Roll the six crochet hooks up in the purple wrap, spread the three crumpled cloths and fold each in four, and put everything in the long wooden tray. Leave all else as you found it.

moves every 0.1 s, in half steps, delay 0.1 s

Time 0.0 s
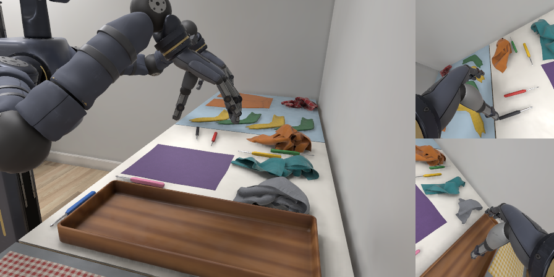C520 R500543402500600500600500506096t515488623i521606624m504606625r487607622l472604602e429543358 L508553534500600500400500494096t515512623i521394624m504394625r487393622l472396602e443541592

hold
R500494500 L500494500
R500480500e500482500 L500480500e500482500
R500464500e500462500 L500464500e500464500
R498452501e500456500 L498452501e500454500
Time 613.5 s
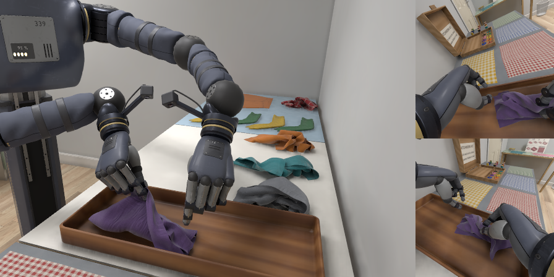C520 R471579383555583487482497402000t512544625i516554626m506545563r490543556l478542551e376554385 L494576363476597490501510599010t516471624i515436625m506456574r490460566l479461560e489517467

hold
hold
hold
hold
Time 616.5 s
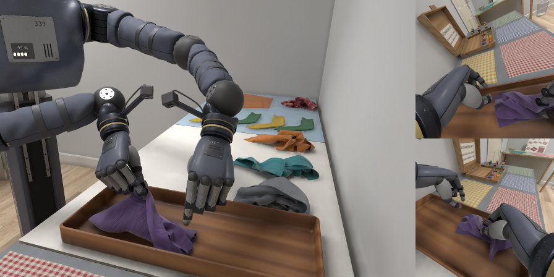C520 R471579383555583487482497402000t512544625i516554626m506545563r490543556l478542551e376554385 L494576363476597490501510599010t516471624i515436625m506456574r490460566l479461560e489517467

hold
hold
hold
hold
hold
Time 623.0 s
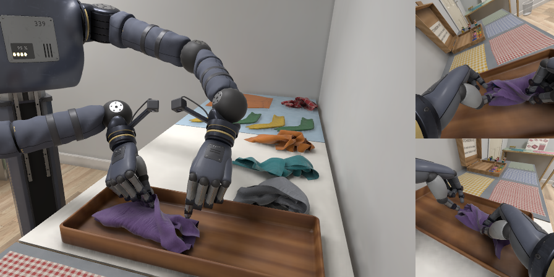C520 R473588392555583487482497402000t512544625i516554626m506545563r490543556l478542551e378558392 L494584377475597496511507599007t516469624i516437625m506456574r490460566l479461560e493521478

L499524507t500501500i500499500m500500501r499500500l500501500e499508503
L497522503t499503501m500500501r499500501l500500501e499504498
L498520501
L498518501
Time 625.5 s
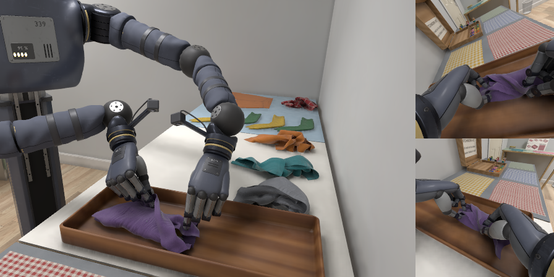C520 R473588392555583487482497402000t512544625i516554626m506545563r490543556l478542551e378558392 L493590378475597496511507599008t515469624i516437625m506456574r490460566l479461560e492524478

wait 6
L500502500t501498500i500501500
L500504500t501494499i501505499m500500498r500500498l500500498
Lt500499500i499500500m500501500r501500500l500500499
L499500498t500494499i500505499m500500499r500500499
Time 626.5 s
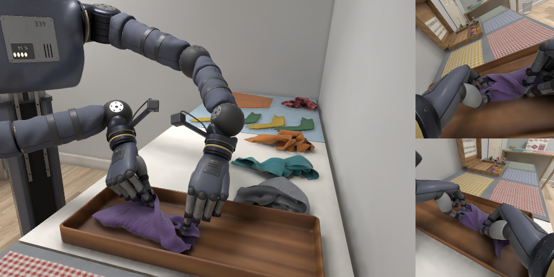C520 R473588392555583487482497402000t512544625i516554626m506545563r490543556l478542551e378558392 L493591378475597496511507599003t515466624i516440625m506456573r490460565l479461559e492524477

Lt501489497i501510497m500500497r500500497l500500498
Lt501485495i502514495m500500497l501500497
Lt501487496i502512496m500500497r500500497
Lm500500497r500500497l501499498
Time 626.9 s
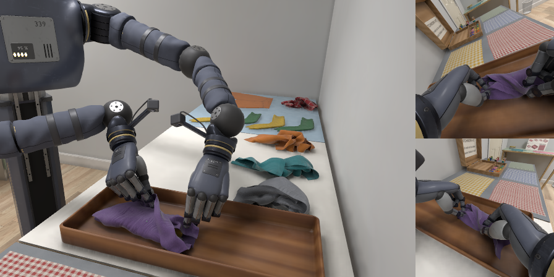C520 R473588392555583487482497402000t512544625i516554626m506545563r490543556l478542551e378558392 L493591378475597496511507599000t516460622i517445623m507456571r490460563l479461556e492524477

Lm500500497l501499498
L499500498t501491497i502508497m500500497r500500497l500499498
Li502509497m500500497r500499497l500500498
Lt501490497m500500497l500500498
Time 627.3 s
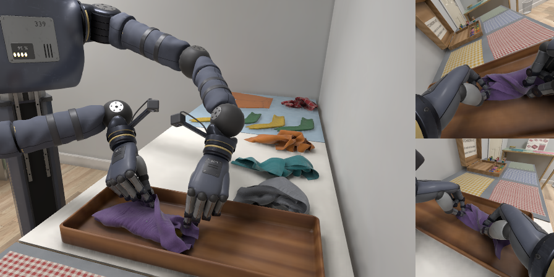C520 R473588392555583487482497402000t512544625i516554626m506545563r490543556l478542551e378558392 L493591378475597496511507599000t516459623i517445624m507456567r490460559l479460554e492524477

Li501510496m500500497r500499498l500499498
Lt500489496i501511496m500500497r500499498l500499498
Lt500488496m500499498
Li502512495m500499498r500499499l500499499
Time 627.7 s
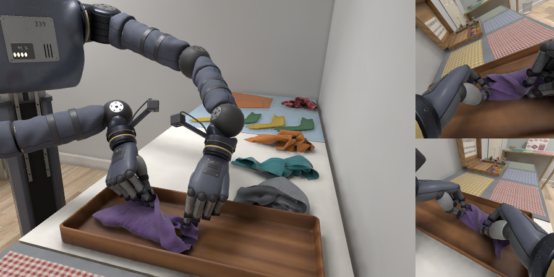C520 R473588392555583487482497402000t512544625i516554626m506545563r490543556l478542551e378558392 L493591378475597496511507599000t516459623i516445624m507456564r490459557l478459552e492524477

Lt501487495i502513495
Lr499499499
L500496500r499499499
L499490498
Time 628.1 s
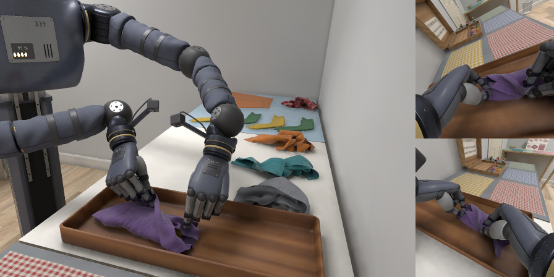C520 R473588392555583487482497402000t512544625i516554626m506545563r490543556l478542551e378558392 L493591378475597496511507599000t516459623i516445624m507455562r490458556l478458551e492524477

L500484496
L500482496
L499484494
L499490494
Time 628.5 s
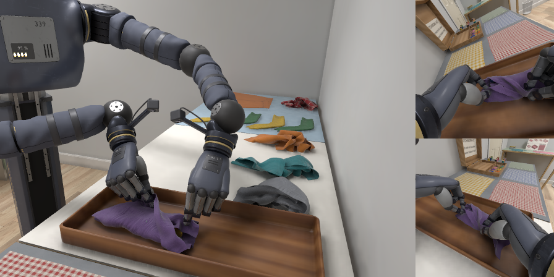C520 R473588392555583487482497402000t512544625i516554626m506545563r490543556l478542551e378558392 L493587377475597496511507599000t516459623i516445624m507455562r490457556l478458551e492523477

L499494492
L500496489
L498498486
L495500485
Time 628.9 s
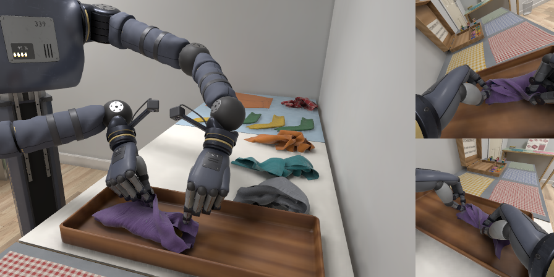C520 R473588392555583487482497402000t512544625i516554626m506545563r490543556l478542551e378558392 L493586374475597496511507599000t516459623i516445624m507455562r490457556l478458551e491523474

L497500484
L497500484
L498502486
L498506490
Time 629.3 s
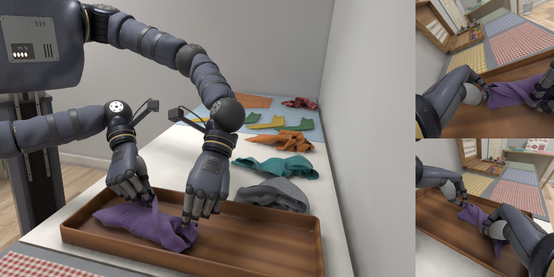C520 R473588392555583487482497402000t512544625i516554626m506545563r490543556l478542551e378558392 L493587371475597496511507599000t516459623i516445624m507455562r490457556l478458551e489523470

L499510492
L499514492
L499516494
L499510498
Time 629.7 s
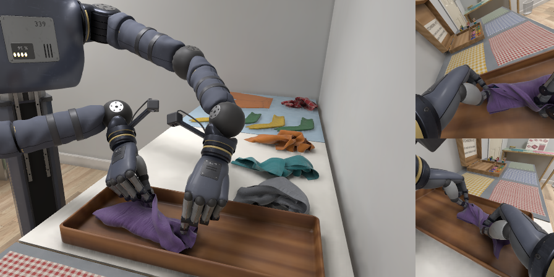C520 R473588392555583487482497402000t512544625i516554626m506545563r490543556l478542551e378558392 L492590369475597496511507599000t516459623i516445624m507455562r490457556l478458551e487525468

hold
L500500500
hold
hold
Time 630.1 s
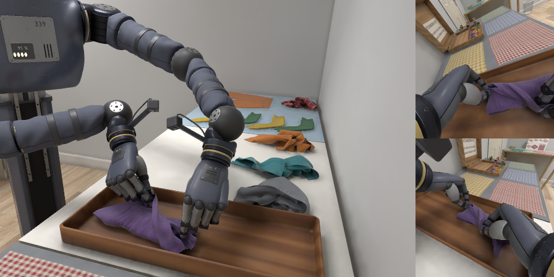C520 R473588392555583487482497402000t512544625i516554626m506545563r490543556l478542551e378558392 L492590369475597496511507599000t516459623i516445624m507455562r490457556l478458551e487525468

L500504496
L500508491
L500508491
L500508491
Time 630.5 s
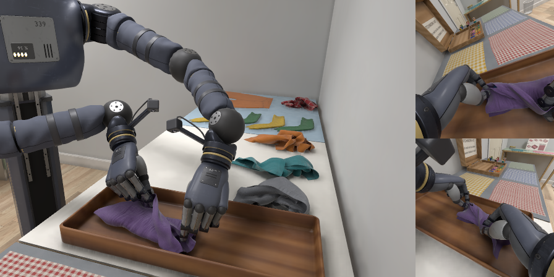C520 R473588392555583487482497402000t512544625i516554626m506545563r490543556l478542551e378558392 L492591368475597496511507599000t516459623i516445624m507455562r490457556l478458551e485526466

hold
hold
hold
hold
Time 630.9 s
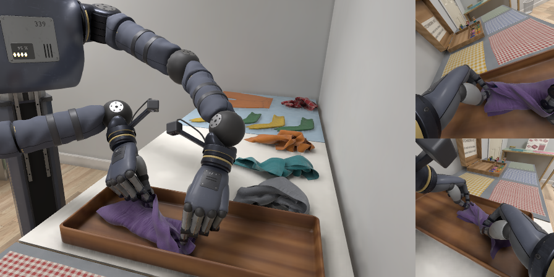C520 R473588392555583487482497402000t512544625i516554626m506545563r490543556l478542551e378558392 L492592367475597496511507599000t516459623i516445624m507455562r490457556l478458551e484527465

Lt501489496i502511496
L501500502t501490496i502510496
L502500504t500494498i501507498m500500502r500500502l500501501
L502498504t500501500i499500500m500501507r500502506l501501503
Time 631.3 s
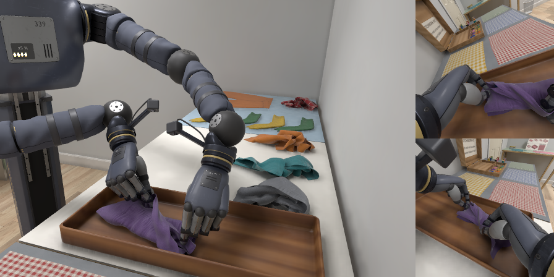C520 R473588392555583487482497402000t512544625i516554626m506545563r490543556l478542551e378558392 L493592368475597496511507599000t516460623i517445624m507455563r490458556l478458551e485527465

L504490500t499506501i499496501m500503508l501502507
L508482499t499507501i499494501m499501508r500502508l501501504
L506478499
L504476500t500504500i499496500m500499503r501501503l500500502
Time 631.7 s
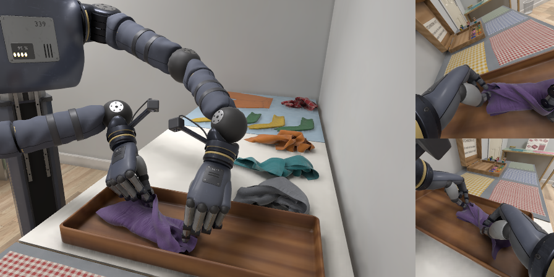C520 R473588392555583487482497402000t512544625i516554626m506545563r490543556l478542551e378558392 L494588368475597496511507599003t515466624i516440625m506457572r490460565l479460556e486525465

L499472498i500498500m500500502r500500501
L495470498t501502500i500498500e511476504
L490468498t500501500l500500501
L488468499
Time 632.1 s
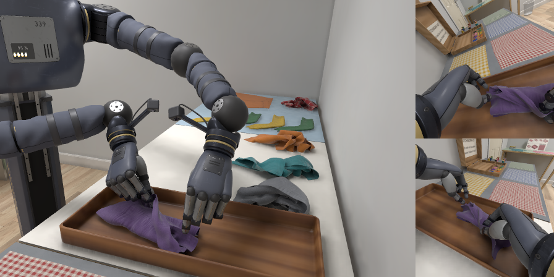C520 R473588392555583487482497402000t512544625i516554626m506545563r490543556l478542551e378558392 L493582367475597496511507599006t515468624i516438625m506457574r490460566l478460558e488521467

L491480500
Ll501501501
hold
hold
L495514493495502502500
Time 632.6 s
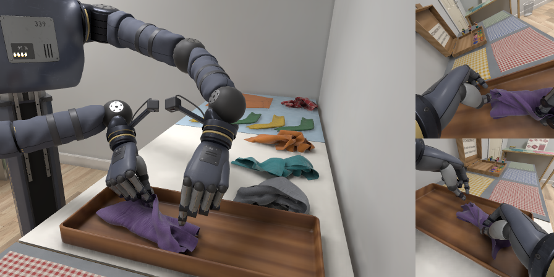C520 R473588392555583487482497402000t512544625i516554626m506545563r490543556l478542551e378558392 L492580367475597496511507599006t515468624i516438625m506457574r490460566l479461559e489519467

L490528487487504506500i500501500
L488532488485506506500t500495499i500505499m500500499l500500499
L492528491485506506500t500501500i499500500m500500501l500500501
L491526495t501495499i501505499m500500499r500499499l500500499
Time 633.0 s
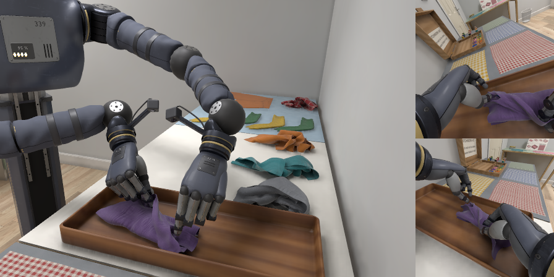C520 R473588392555583487482497402000t512544625i516554626m506545563r490543556l478542551e378558392 L490586364470595487514517597002t515466624i516441625m506457574r490460566l479461559e485527466

L493524499496500502500t500501501i500498501m500500501r500499500l500500501
L496520500
L498520501r500500501
L497516499
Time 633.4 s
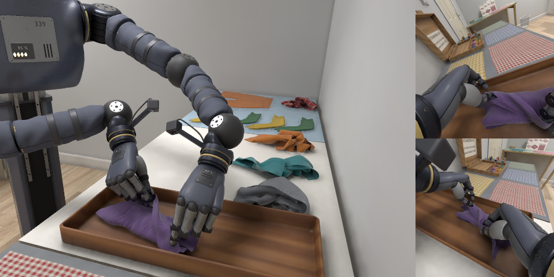C520 R473588392555583487482497402000t512544625i516554626m506545563r490543556l478542551e378558392 L489590364470594486514519597004t515467624i516440626m506457574r490459566l478461560e483530465

L497514499
L498510501
Lt500501500
hold
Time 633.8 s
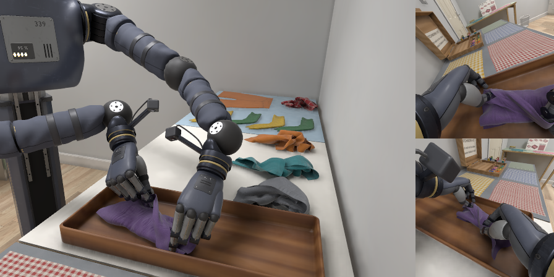C520 R473588392555583487482497402000t512544625i516554626m506545563r490543556l478542551e378558392 L488593364470594486514519597002t515465624i516439626m506457575r490460566l478461560e482531465

hold
Lt499504501
hold
Lt499505501
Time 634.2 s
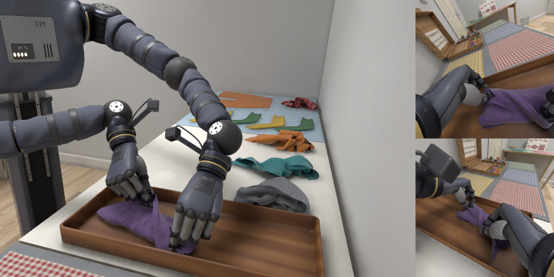C520 R473588392555583487482497402000t512544625i516554626m506545563r490543556l478542551e378558392 L488593364470594486514519597002t515465624i516439626m506457575r490460566l478461560e483531465

hold
L500502500504500498500i500501500
L499504498510500498500
L498504496514500498500t500499500i500504499m500500499l500500499
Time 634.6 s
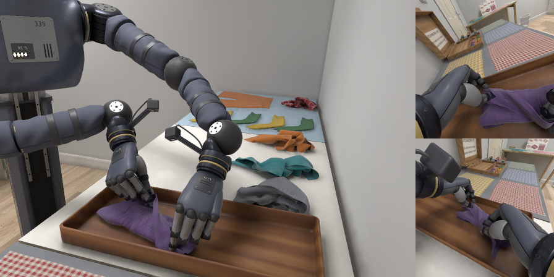C520 R473588392555583487482497402000t512544625i516554626m506545563r490543556l478542551e378558392 L488593364470595489514516598003t515466624i516440626m506457575r490460566l478461560e482530463

L498504496516500497500t500500501i500501500
L499504498513500499500
R500500500 L498502501506500499500t499502501l501500500
Lm500500501
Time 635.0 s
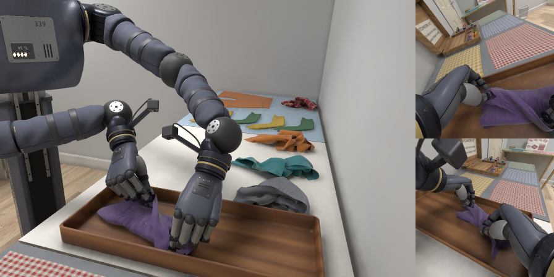C520 R473588392555583487482497402000t512544625i516554626m506545563r490543556l478542551e378558392 L488593364471596497514507599000t516463624i516441626m506457574r490460566l478461559e480528459

hold
Lt500496500i501506500
hold
Lt500495500i501507499
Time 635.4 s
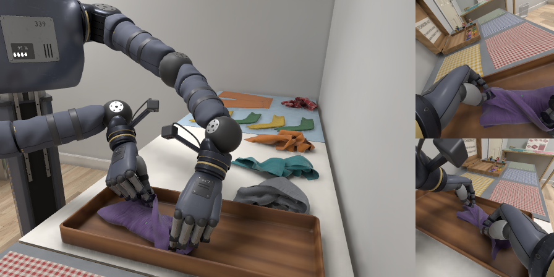C520 R473588392555583487482497402000t512544625i516554626m506545563r490543556l478542551e378558392 L488593364472596497514507599000t515461624i516444626m506457575r490460566l479461559e480528459

Lt500495500i501507499
Lt500495500
Lt500494500
Lt500493499i501507498
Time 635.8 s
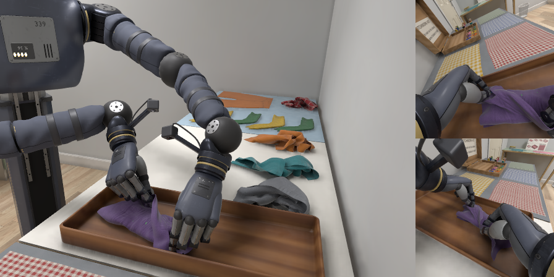C520 R473588392555583487482497402000t512544625i516554626m506545563r490543556l478542551e378558392 L488593364472596497514507599000t515460626i517446626m506457575r490460566l479461559e480528459

Lt500492497i501509497m500500499r500500499
Lt501483494i502517494m500500497r500500497l500500498
Lt502477491i504523490
Li504522491m500500497r500500497l501500497
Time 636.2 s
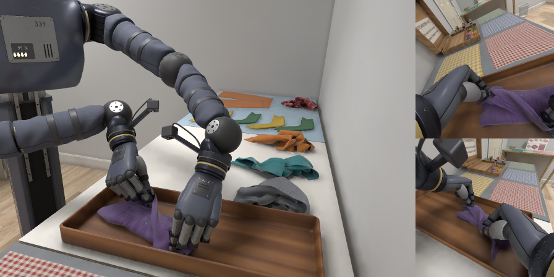C520 R473588392555583487482497402000t512544625i516554626m506545563r490543556l478542551e378558392 L488593364472596497514507599000t515460626i516447626m506457572r490460564l479461558e480528459

Lm500500497r500500497
L501500502m500500497l501499498
Lm500500497r500500497l500500498
Lm500500497r500500497l500500498
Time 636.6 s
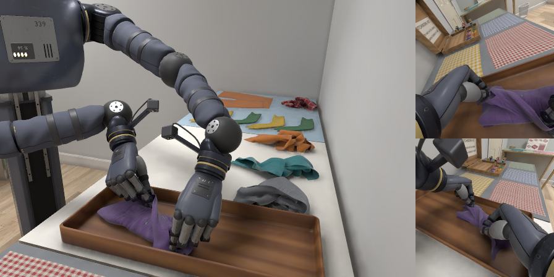C520 R473588392555583487482497402000t512544625i516554626m506545563r490543556l478542551e378558392 L488593364472596497514507599000t515460626i517448626m506457569r490460561l479460555e480528459

Lm500500497l500500498
Lm500500497r500499497l500499498
Lm500500497l500499498
Lr500499498l500499498
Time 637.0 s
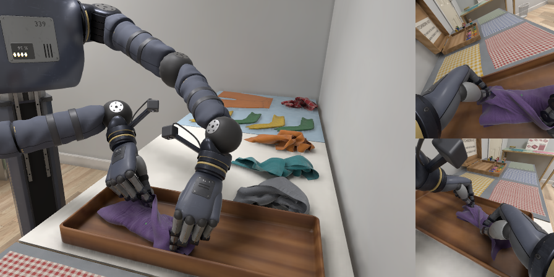C520 R473588392555583487482497402000t512544625i516554626m506545563r490543556l478542551e378558392 L488593364472596497514507599000t515460626i517448626m506456565r490459558l478460552e480528459

L501496502m500499498r500499498
L500488504l500499499
L501482506m500499499r500499499
L501478508r499498499
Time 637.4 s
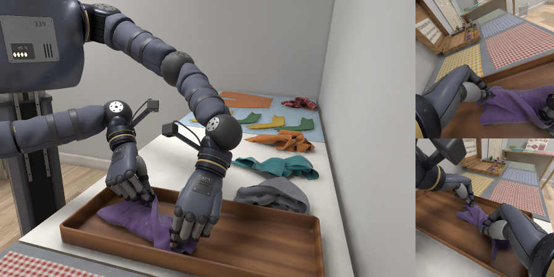C520 R473588392555583487482497402000t512544625i516554626m506545563r490543556l478542551e378558392 L488591365472596497514507599000t515460626i517448626m506455563r490458556l478459551e482527461

L502482505
L501492502
hold
hold
hold
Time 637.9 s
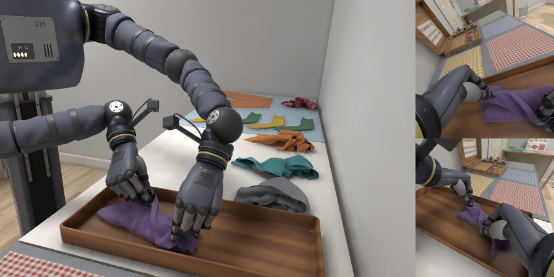C520 R473588392555583487482497402000t512544625i516554626m506545563r490543556l478542551e378558392 L489589365472596497514507599000t515460626i517448626m506455563r490457556l478458551e483526463

L502498504500500504500
L504496505501500508500
L505494507502500510500
L504494505502498510500
